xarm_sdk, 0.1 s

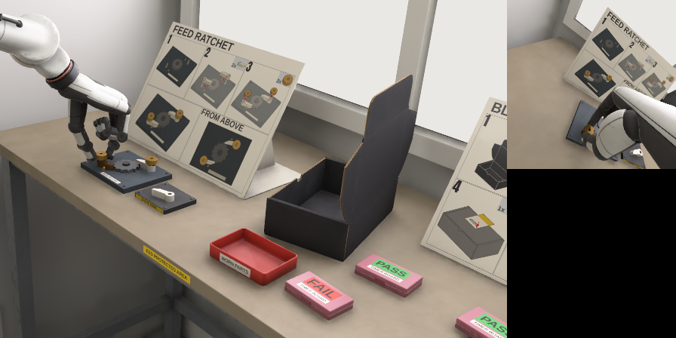R 695 12 44, 1 -1 -100, 99 -16 1, 4, tips 25 51 175, 21 90 179, 9 62 99, -14 57 87, -30 57 79. Camera -78 -1116 625, 68 61 -41, 69 -72 7
arm.set_servo_cartesian([694.5, 11.9, 44.0, 179.3, 0.3, 80.9])
arm.set_gripper_position(25)
arm.move_thumb(24.9, 50.8, 175.1)
arm.move_index(21.4, 89.7, 178.7)
arm.move_middle(8.9, 62.5, 98.6)
arm.move_ring(-13.8, 57.1, 87.0)
arm.move_little(-29.9, 56.8, 78.5)

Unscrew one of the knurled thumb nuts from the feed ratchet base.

arm.set_servo_cartesian([690.4, 13.0, 43.1, 180.1, 0.3, 91.9])
arm.set_gripper_position(0)
arm.move_thumb(25.5, 85.9, 158.4)
arm.move_index(30.9, 41.0, 156.0)
arm.move_middle(8.9, 62.5, 94.6)
arm.move_ring(-13.8, 58.1, 83.0)
arm.move_little(-29.9, 57.8, 75.5)
